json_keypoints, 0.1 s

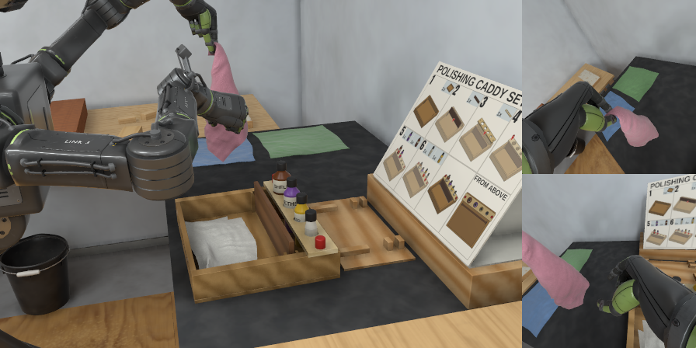R 492 80 222, 4 73 -68, 100 -4 1, 29, tips 15 16 125, 15 77 126, 6 44 74, -10 40 66, -22 39 60. L 494 255 366, 18 -3 -98, -46 -88 -6, 0, tips 14 -38 125, 17 -52 126, 6 -45 63, -10 -43 56, -22 -42 51. Base. Camera 332 -1124 591, 18 91 -39, 98 -21 -5
{"right": {"points": [487.9, -7.6, 303.5, 467.8, 81.5, 222.0, 516.8, 79.4, 222.3], "thumb": [15.2, 16.5, 124.6], "index": [14.6, 77.3, 125.7], "middle": [6.3, 43.8, 74.2], "ring": [-10.0, 40.3, 66.2], "little": [-21.5, 38.8, 59.7]}, "left": {"points": [472.5, 258.6, 483.7, 489.1, 246.2, 365.1, 498.3, 263.8, 366.2], "thumb": [13.7, -37.8, 125.0], "index": [16.5, -51.8, 125.7], "middle": [6.1, -45.2, 62.5], "ring": [-10.0, -43.0, 55.8], "little": [-21.9, -41.7, 50.6]}, "base": [0.0, 0.0, 0.000]}

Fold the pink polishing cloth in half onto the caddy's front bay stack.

{"right": {"points": [485.0, -8.7, 298.5, 466.2, 83.7, 220.3, 514.9, 81.1, 220.8], "thumb": [14.9, 16.6, 124.7], "index": [14.5, 77.2, 125.7], "middle": [6.3, 43.9, 74.2], "ring": [-10.0, 40.4, 66.1], "little": [-21.3, 38.7, 59.8]}, "left": {"points": [470.7, 255.8, 483.5, 489.3, 244.6, 365.0, 495.7, 263.5, 366.0], "thumb": [15.7, -52.1, 120.2], "index": [18.5, -38.8, 121.1], "middle": [6.1, -45.2, 62.4], "ring": [-10.1, -43.2, 55.7], "little": [-21.4, -41.3, 51.2]}, "base": [0.0, 0.1, 0.000]}
